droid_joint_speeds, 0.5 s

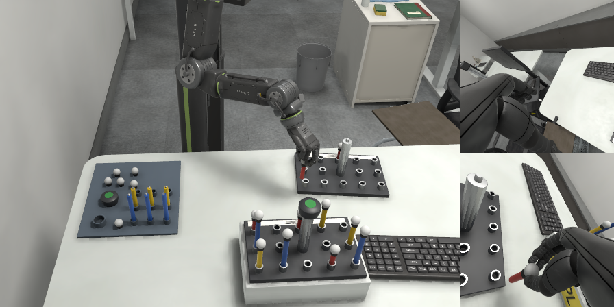R joints -10 13 12 109 9 -68 11, 427 -345 125, -4 2 -100, 95 -30 -5, 14, tips 12 26 104, 19 52 105, 6 52 104, -9 36 47, -19 35 43. L joints 124 3 -99 70 90 -81 67, 565 -67 613, 0 0 -100, -100 0 0, 81, tips 13 10 103, 18 -89 104, 3 -90 105, -11 -90 102, -24 -88 86. Torso joints 862. Base. Camera 677 -1301 957, -35 68 -64, 89 46 1

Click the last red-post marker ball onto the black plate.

[0.64, -0.04, -0.45, -0.69, -0.20, 0.09, 0.26, 1.00, 0.000, 0.000, 0.000, 0.001, 0.003, 0.003, 0.000, 0.000, 0.000, 0.000, 0.000, 0.000, 0.000, 0.000, 0.000, 0.00, 0.00, 0.00, 0.01, 0.00, 0.00, 0.00, 0.00, 0.000, 0.000, 0.000, 0.000, 0.000, 0.000, 0.000, 0.000, 0.000, 0.000, 0.000, 0.000, 0.000, 0.000, 0.000, 0.000, 0.000, 0.000, 0.000]
